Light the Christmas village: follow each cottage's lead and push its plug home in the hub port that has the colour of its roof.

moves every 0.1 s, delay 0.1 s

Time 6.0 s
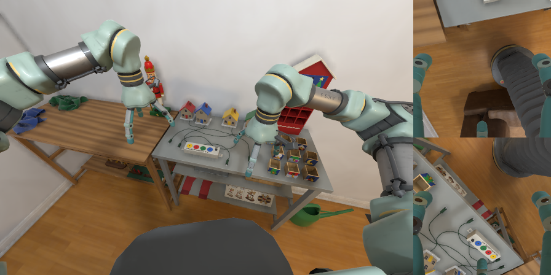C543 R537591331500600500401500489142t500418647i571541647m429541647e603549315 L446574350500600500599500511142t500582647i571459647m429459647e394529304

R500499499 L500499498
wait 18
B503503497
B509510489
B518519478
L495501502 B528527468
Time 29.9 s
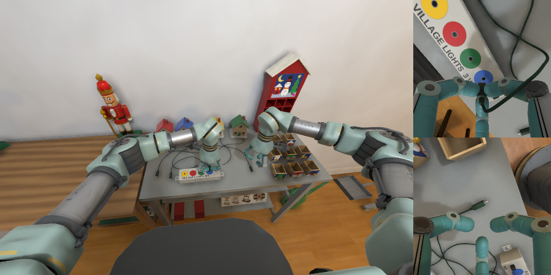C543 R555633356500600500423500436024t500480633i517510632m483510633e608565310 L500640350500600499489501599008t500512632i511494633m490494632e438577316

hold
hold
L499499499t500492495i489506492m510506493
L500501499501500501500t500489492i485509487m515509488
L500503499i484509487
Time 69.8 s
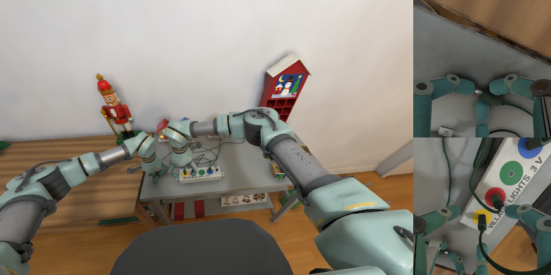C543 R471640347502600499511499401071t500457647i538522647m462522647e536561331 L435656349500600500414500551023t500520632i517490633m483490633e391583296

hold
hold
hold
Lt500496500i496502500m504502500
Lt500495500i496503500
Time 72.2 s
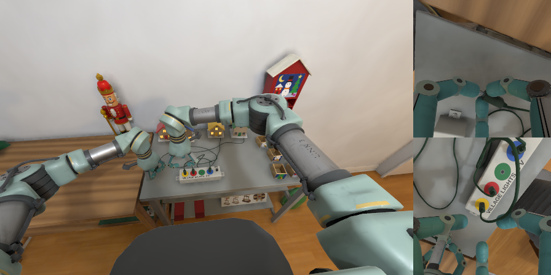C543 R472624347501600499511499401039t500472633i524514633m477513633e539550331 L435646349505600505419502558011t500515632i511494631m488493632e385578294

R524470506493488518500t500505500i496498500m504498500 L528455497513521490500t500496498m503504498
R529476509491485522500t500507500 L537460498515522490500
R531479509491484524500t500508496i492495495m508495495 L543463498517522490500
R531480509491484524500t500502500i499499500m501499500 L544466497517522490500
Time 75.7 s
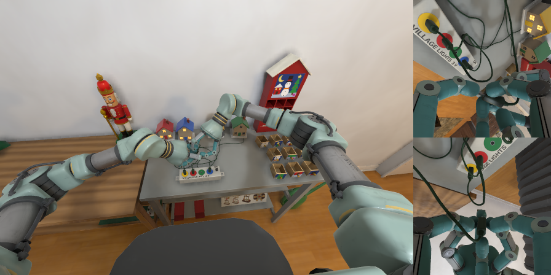C543 R486610349443569455530466411024t500480632i517510633m483510633e573566328 L484615347554574540479467592012t500514632i512494633m487493632e389584295

R498501497497503498500
hold
R500498498
hold
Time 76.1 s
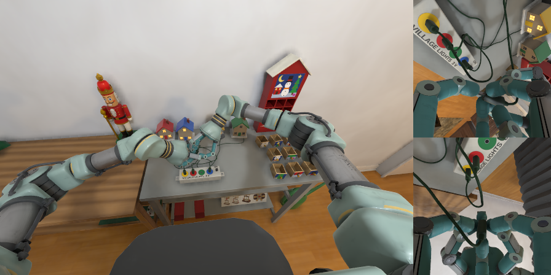C543 R486611348443569455525462411024t500480632i517510633m483510633e572566328 L484615347554574540479467592012t500514632i512494633m487493632e389584295

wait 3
Rt500506500i496497500m504497500
hold
Ri495497500m504497500
Rt500504500i495498500m505498500
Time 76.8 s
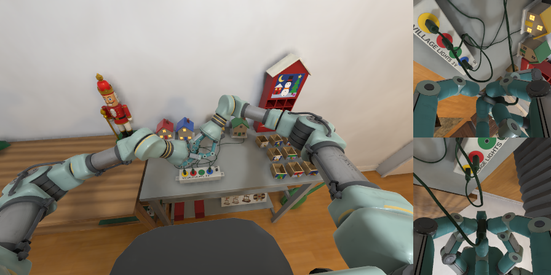C543 R486611348443569455525462411016t500485633i514508633m486508633e572566328 L484615347554574540479467592012t500514632i512494633m487493632e389584295

Rt500500499i498499499m502499499
Rt500506496i491495494m509495494
Rt500512492i485491487m515491487
Rt500514490i482490484m518490484
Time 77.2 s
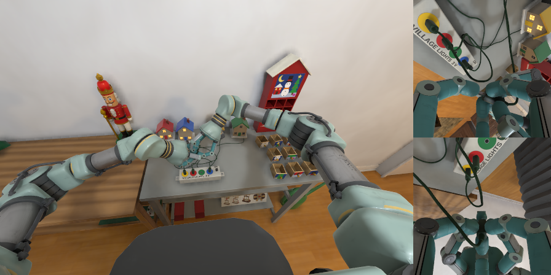C543 R486611348443569455525462411009t500487632i511506632m489506632e572566328 L484615347554574540479466592012t500514632i512494633m487494632e389584295

hold
Rt500513491
Ri483490485m517490485
Rm517490486
hold
Rt500512492i483490487
hold
Ri484491487m516491487 Lt500498499i499501499m503503498
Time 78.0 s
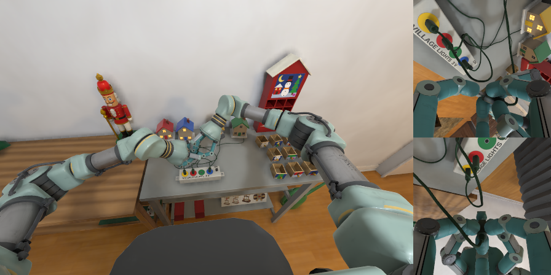C543 R486611348443569455525462411008t500488631i510506632m490506632e572566328 L484615347554574540479467592012t500514632i512494633m487494632e389584295

R501498499t500511493i486492489m514492489
Rt500509495i488493491m512493492
Rt500508495i489493492m511494492
Ri489494492
Rt500507496i490494493m510494493
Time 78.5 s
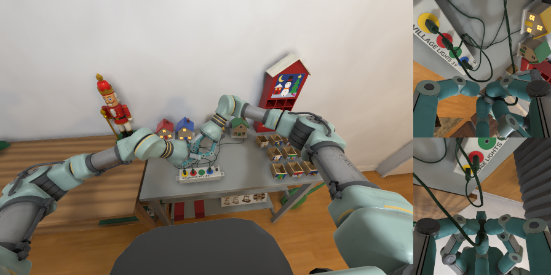C543 R486611348443569455525462411008t500488632i510506632m490506632e572566328 L484615347554574540479467592012t500514632i512494632m487494632e389584295

hold
Ri491495493 Lt500498499i499500499m503502498
Rm509495494 L500499499500501500500t500499500m501501500
R500498498500501500500i491495494 Lt500501500i501500500m499500500
Rt500506496 L500499499501501501500t500502500i502499500m498499500
Ri492495494 L500498498t500504500i504498501m497498500
Rm508495494 L498495496500500500500t500504500i504498500m496498500
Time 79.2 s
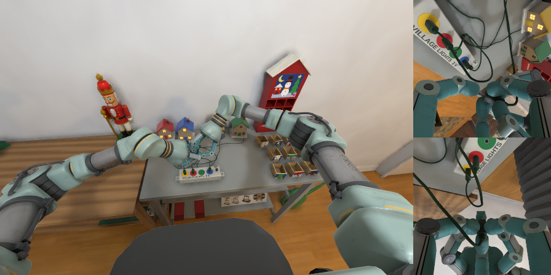C543 R486611348443569455525462411008t500488632i510506633m490506632e573566328 L484615347554574539480466592014t500516632i512494632m486493633e389583295

L494491494i504498500m497499500
L486486490i503498500m499499500
R501499498500500499500 L479482487
R502500496503500496500 L468483487500499500500m500499500
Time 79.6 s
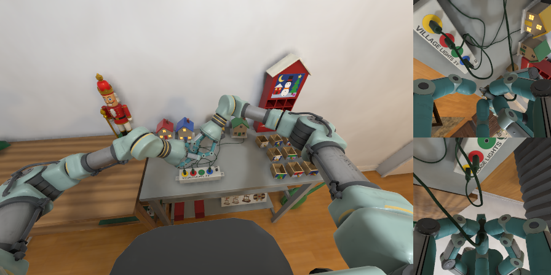C543 R486611348443568455525462411008t500488632i510506632m489506632e572566328 L482613346554574539480466592022t500519632i517492632m483491633e387582294

R503501492507499493500 L459488487i500499500
R505502487512500486500 L452492485e463487465
R508505483516500481500 L449494482e461484459
R509506481518501477500 L449493479e462483455
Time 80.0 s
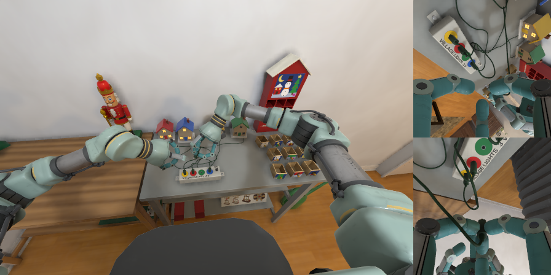C543 R487612346449576460522466408008t500488632i510506632m490506632e574563328 L468608341554574540479466592023t500520632i517490633m483490633e376578285

R508510481519500476500t500507496i490494493m510495493 L452493477e467486454
R506515484519501475500t500508495i489494492m511494492e477476507 L462494480
R505522490519501475500t500509494i488493491m512493491e469482508 L473496486
R503527497517501478500 L486498493
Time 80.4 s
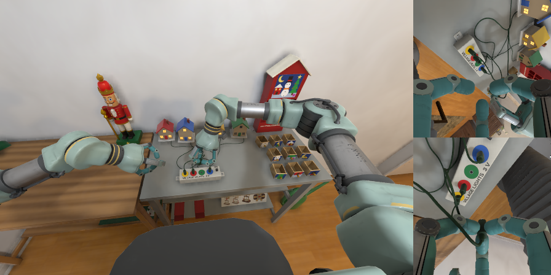C543 R491617341475595481514484402008t500488632i510506632m490506632e572553330 L450606334554574540478466592023t500520632i517490633m483490633e363572269

R501528505514500482500
R500529514509500489500t500508495
R499529520
R500528519
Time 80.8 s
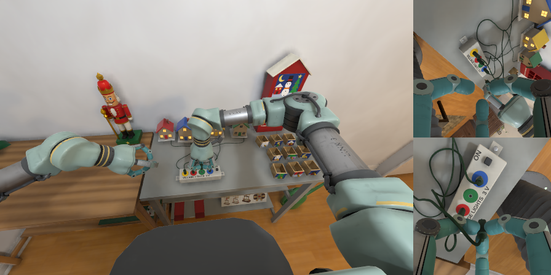C543 R492627343499600499511499401008t500488632i510506632m490506632e560550332 L447606332554574540479467592023t500520632i517490633m483490633e361570265

R500525513501500500500
R500519507
R500513503
R500507500500500500500i489493492m511494492
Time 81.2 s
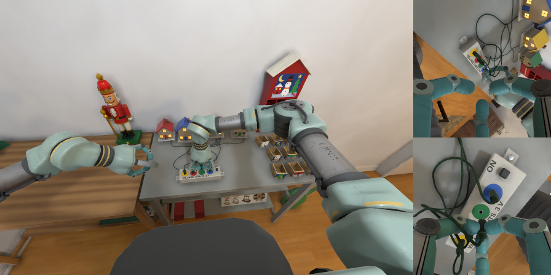C543 R491637349500600500511500401008t500488632i510506632m490506632e557556332 L447606332554574540479467592023t500520632i517490633m483490633e361570265

hold
hold
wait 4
L502498499
hold
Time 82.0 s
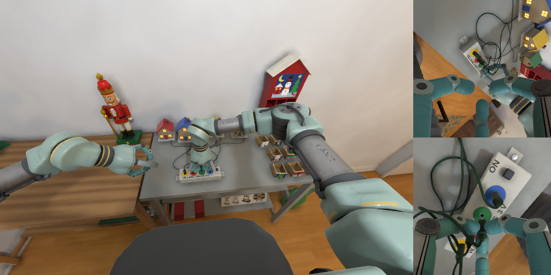C543 R491639349500600500511500401008t500488632i510506632m490506632e556558332 L447606332554574540479467592023t500520632i517490633m483490633e361570265

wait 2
R502500499t500512492i484491487m516491487
R502501500501500500500t500516489i480488482m520488482
R502503500t500516488i480488481m520488481
R502504500m521488481
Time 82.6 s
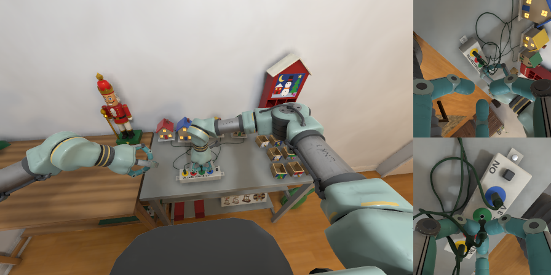C543 R491639349500600500511500401008t500488632i510506632m490506632e556558332 L447606332554574540479467592023t500520632i517490633m483490633e361570265

R502505499i479487481
R501505499
R501505499
R501505499t500514490i481488483m519489484
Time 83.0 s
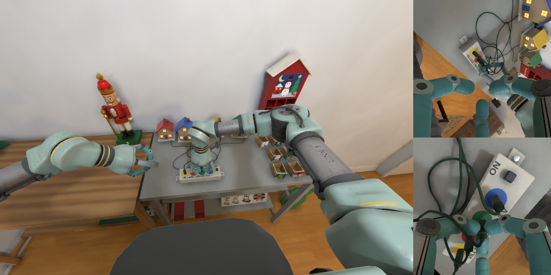C543 R491642349500600501511501401008t500488632i510506633m490506632e556559332 L447605332554574540479467592023t500520632i517490633m483490633e361570265

R501506499t500515489i480488482m520488482
R501507499t500516488i479487480m521488481
R501509499
R502510499500500499500
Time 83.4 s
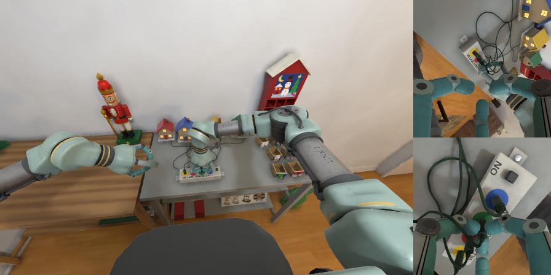C543 R491643350500600501511501401008t500488632i510507632m490506632e556560332 L447605333554574540479466592023t500520632i517490633m483490633e361571266

R502511499
R502512499
R501509499
hold
